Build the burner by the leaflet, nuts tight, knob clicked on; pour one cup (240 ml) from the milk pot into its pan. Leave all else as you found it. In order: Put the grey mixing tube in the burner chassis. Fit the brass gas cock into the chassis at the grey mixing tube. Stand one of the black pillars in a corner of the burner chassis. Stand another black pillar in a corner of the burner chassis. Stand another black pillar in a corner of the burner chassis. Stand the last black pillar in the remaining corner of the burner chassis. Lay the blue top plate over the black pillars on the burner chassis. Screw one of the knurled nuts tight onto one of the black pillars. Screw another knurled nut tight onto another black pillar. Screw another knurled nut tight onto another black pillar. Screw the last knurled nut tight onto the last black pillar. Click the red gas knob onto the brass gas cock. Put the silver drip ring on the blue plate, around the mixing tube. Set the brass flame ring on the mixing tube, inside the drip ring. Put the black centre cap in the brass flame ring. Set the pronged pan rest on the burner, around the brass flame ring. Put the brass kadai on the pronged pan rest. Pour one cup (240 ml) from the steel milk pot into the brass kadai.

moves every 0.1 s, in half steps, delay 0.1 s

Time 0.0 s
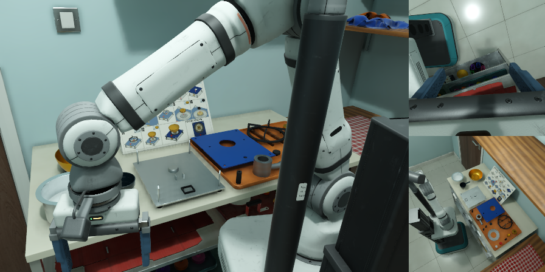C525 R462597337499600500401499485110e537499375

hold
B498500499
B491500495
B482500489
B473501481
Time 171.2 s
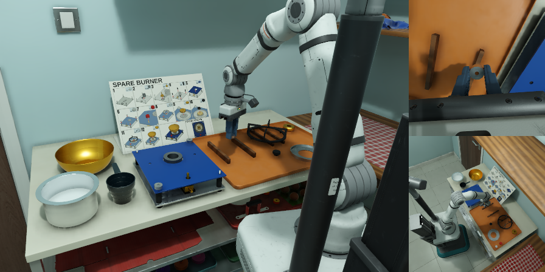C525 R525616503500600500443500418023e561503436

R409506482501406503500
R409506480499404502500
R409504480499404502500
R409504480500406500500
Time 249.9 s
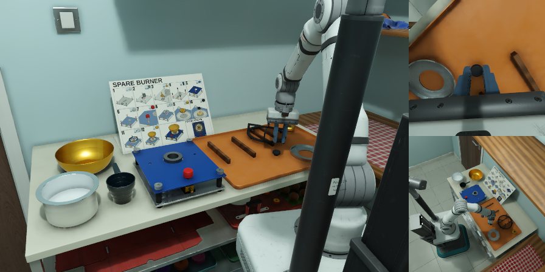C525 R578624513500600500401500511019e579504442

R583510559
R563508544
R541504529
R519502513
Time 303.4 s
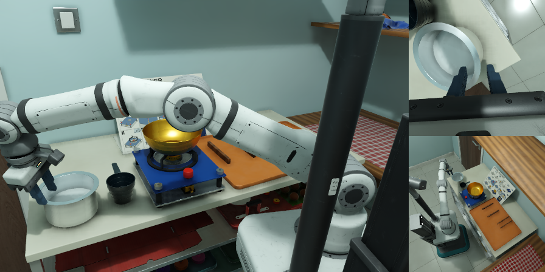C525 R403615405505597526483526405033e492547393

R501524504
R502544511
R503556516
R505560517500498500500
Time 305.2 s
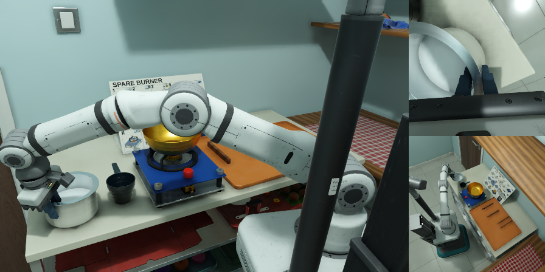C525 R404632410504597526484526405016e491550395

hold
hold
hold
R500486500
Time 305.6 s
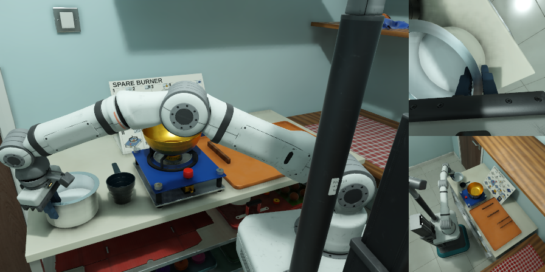C525 R404632410505597526485526405015e490550395

R500470500
R500446500
R502426501
R501404498
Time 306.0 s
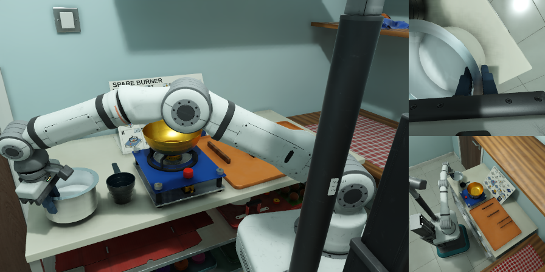C525 R404626409504597524484525404015e491549396

R500390500
R500386500
R502390501504500499500
R507392505504504499500
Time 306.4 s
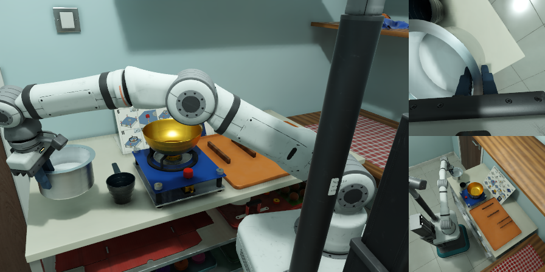C525 R404605409505597524484525404015e494544395

R516396510504508501500
R533412520502516501500
R548430526503524499500
R557452531504528499500
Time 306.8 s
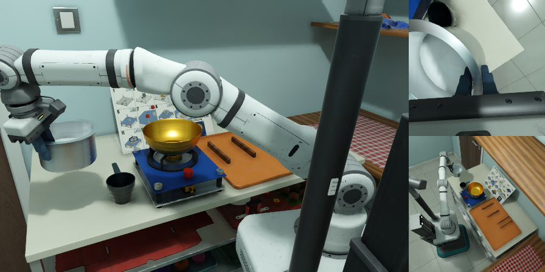C525 R408587412506597524476525406015e496540396

R557468531504528499500
R559478532503528499500
R558482533503528499500
R561484539500526500500
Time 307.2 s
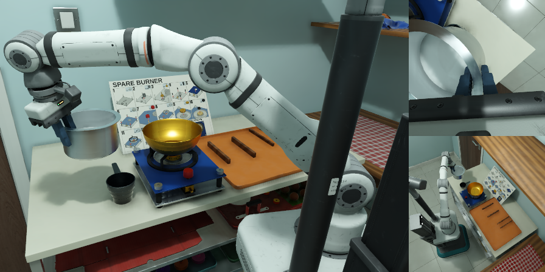C525 R419582418511597522458524413015e505528400

R562482541497522501500
R559480544495518502500
R550480545494512504500
R543480545492506506500
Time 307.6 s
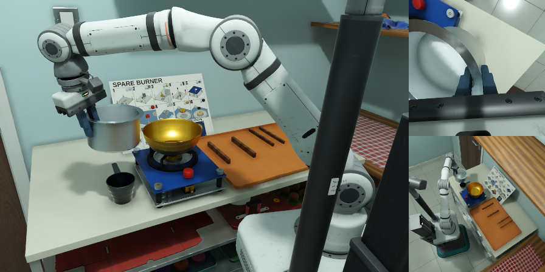C525 R431579427511598516444519419015e515518404

R540480544491502507500
R532482537494500506500
R522486527496500505500
R512490515
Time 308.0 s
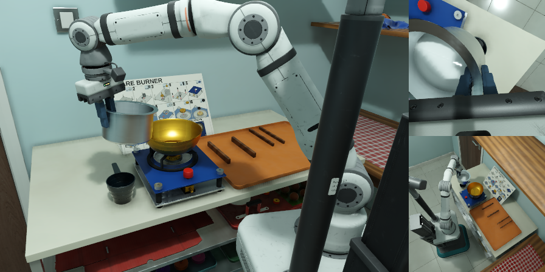C525 R438577435505600508442509419015e525511409

hold
hold
R501494498503500497500
hold
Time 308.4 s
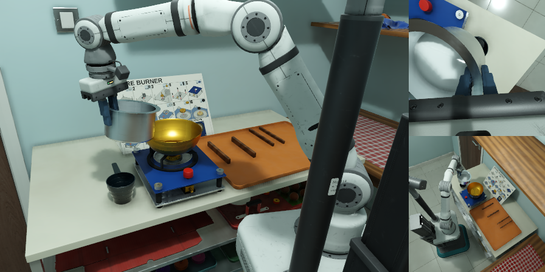C525 R439576436504600507442508419015e526510409

hold
R509492510499498502500
R519488519494498504500
R528482533488500509500
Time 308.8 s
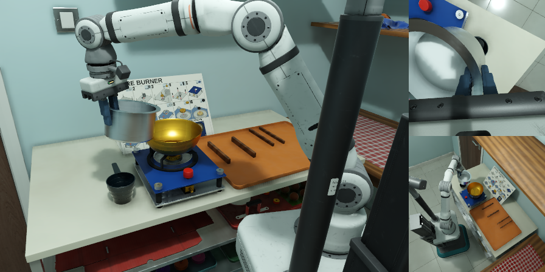C525 R439576437503600506443506418015e527510410

R532482537485500512500
R534484542485500514500
R536486542483500513500
R533486539483500513500
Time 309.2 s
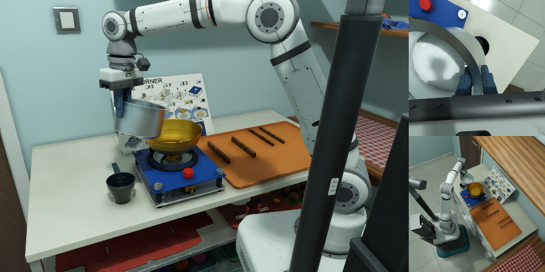C525 R445574445493600493443491418015e534506414

R530486534483500513500
R528484529485502512500
R524486528485500512500
R519488524488500511500
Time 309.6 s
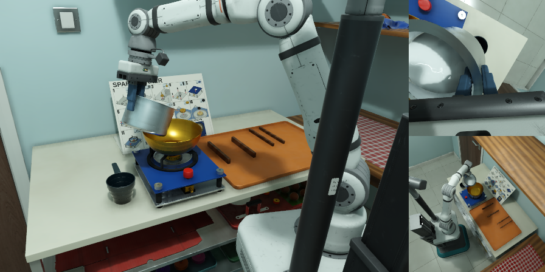C525 R451572451483596480444474421015e541504418

R515486518488500509500
R511486512491500507500
R509490510494500506500
R508492507494500504500
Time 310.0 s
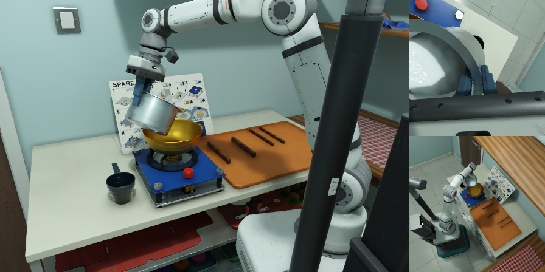C525 R453570455476593471447462424015e544503420

R507492505
R505494504497500501500
hold
R505494504499500502500
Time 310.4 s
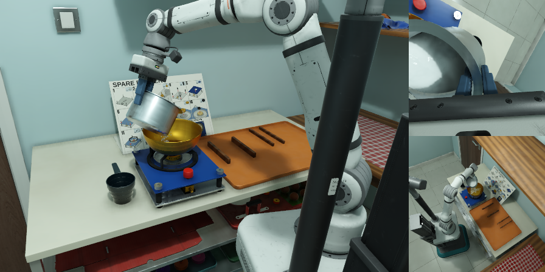C525 R454570456473591468448458425015e545503421

R505492504499500502500
R505494504497500501500
R505494504
R503494503499500502500
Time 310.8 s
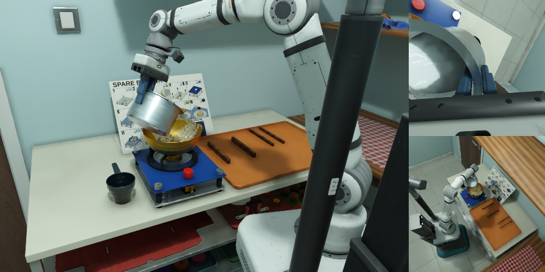C525 R455570457472590466449456426015e546503422

R503492503499500502500
R507494505497500503500
R506494506497500503500
R506494506497500503500
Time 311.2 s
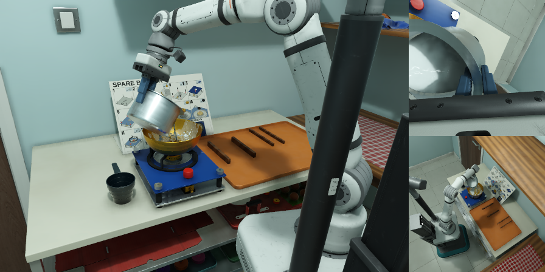C525 R455570457470588464450453427015e546503423

R507492505497500501500
R507494505497500503500
R506494506497500503500
R508494507495500502500
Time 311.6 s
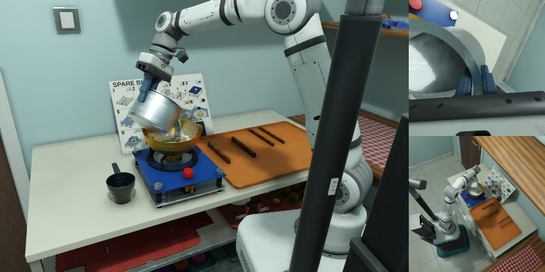C525 R456569458467586461451449429015e547503424

R506494506495500502500
R506494506497500503500
R506494506497500503500
R507494505497500503500
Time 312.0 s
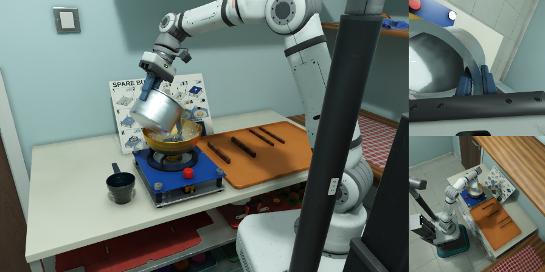C525 R457569460465584458453445431015e547503425

R506496506496500505500
R508494507497500503500
R506494506495500502500
R506496506495500502500
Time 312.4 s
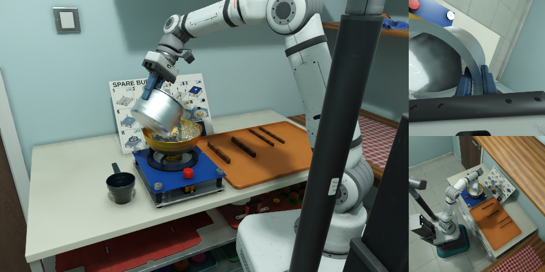C525 R459568461463581455454442433015e548503426

R506496506496500505500
R506494506496500505500
R507494505497500503500
R505498504496500501500
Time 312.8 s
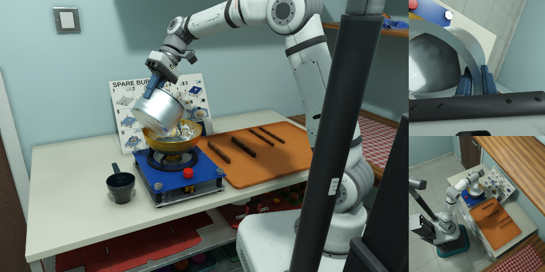C525 R459568462460578452456437435015e548504427

R505498504497500501500
R505496504499500502500
R503496503499500502500
hold
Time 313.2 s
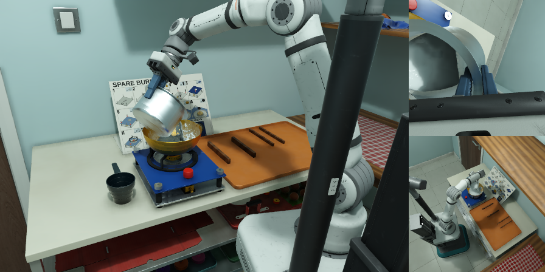C525 R460568463459576450457436437015e549504428

R502498501
hold
hold
hold
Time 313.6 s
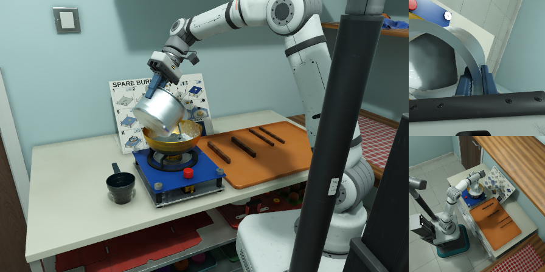C525 R460568463459576450457435437015e549504428

hold
hold
R500496500
R496496494505500498500
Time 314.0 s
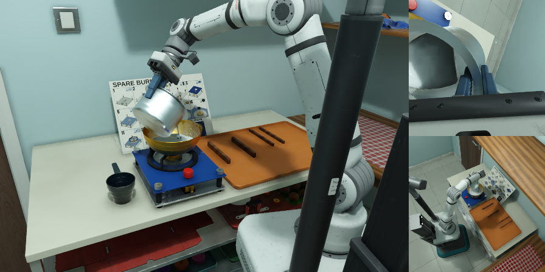C525 R460568463459576450457435437015e549504428

R491498488509500493500
R486500480517500487500
R481500476521500484500
R478502471524500481500
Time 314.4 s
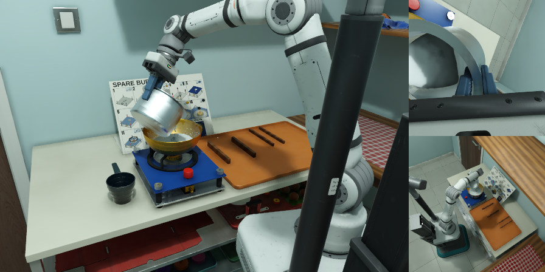C525 R458569460464582456453444432015e548504426

R480506472524500481500
R487504483517500487500
R494500494
hold
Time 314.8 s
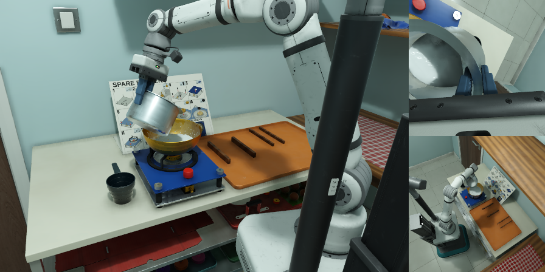C525 R454570456473591468448459425015e545503422

hold
hold
hold
hold
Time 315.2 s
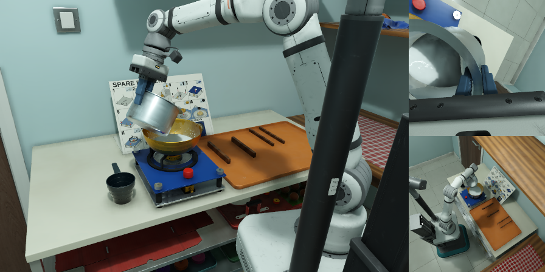C525 R454570456473591468448458425015e545503422

R504496499
hold
hold
R500498500
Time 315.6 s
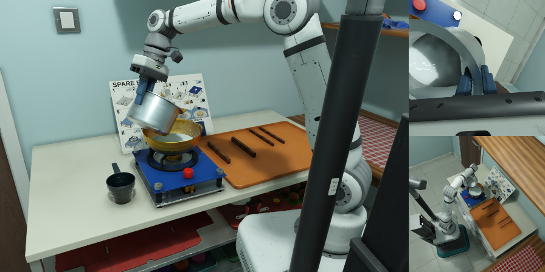C525 R455570456473591468448458425015e545503421

hold
hold
hold
R501500498506500496500
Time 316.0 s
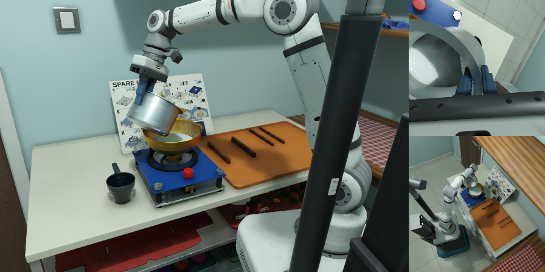C525 R455570456473591468448458425015e545503421

R498504495512500491500
R493510489518500485500
R490518486526500480500
R490524486532500475500
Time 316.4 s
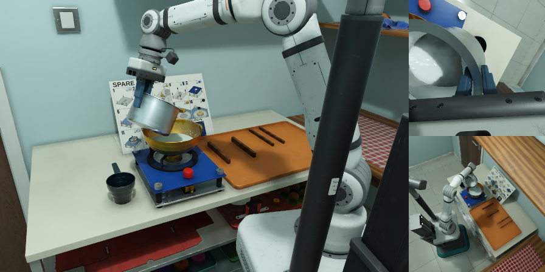C525 R454572455480595476445469422015e544503420

R491524488532500475500
R494524492533500473500
R498526495533500473500
R499528497535500474500
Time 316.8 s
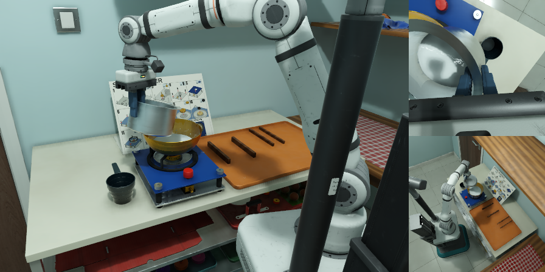C525 R452578453498600498442497418015e538505416

R497526497532498475500
R481522483527494478500
R458516462521488484500
R437508444512482491500
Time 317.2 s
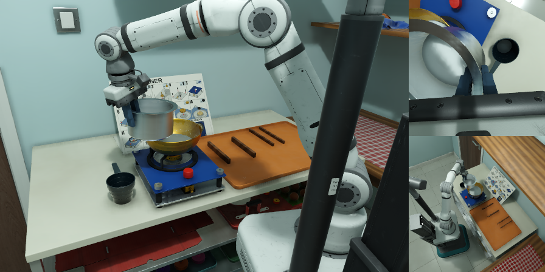C525 R449584450513597519446523419015e530508413

R424500433505480498500
R419498429502478501500
R418500426502478501500
R420500427501478498500
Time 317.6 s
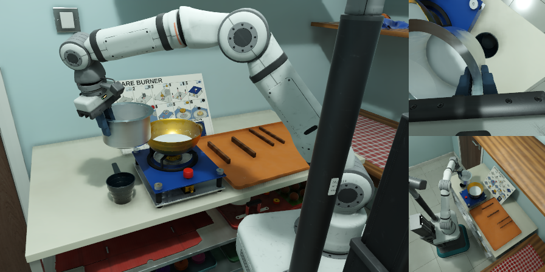C525 R434585437511597524458526413015e520515408

R419500429501478498500
R419500429502480501500
R421502429502480501500
R427514436502480501500
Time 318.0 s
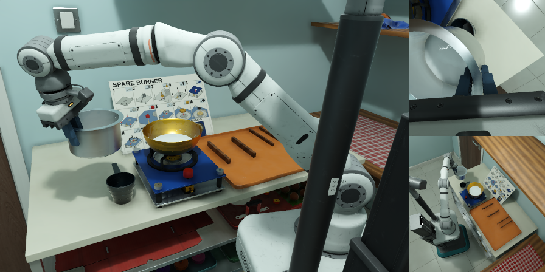C525 R418585422508597525472526408015e507526402

R435532443500482500500
R452548457502488501500
R466560469502492501500
R481566483502494501500
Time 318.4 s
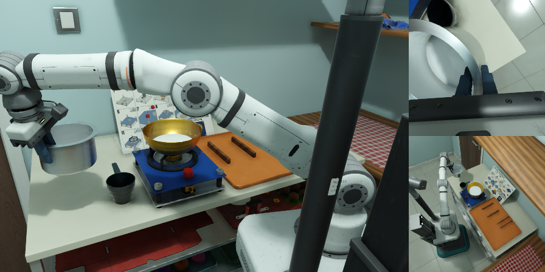C525 R406593411505597525482526405015e496540397

R493566491
R499564497
R500564500
R502566501
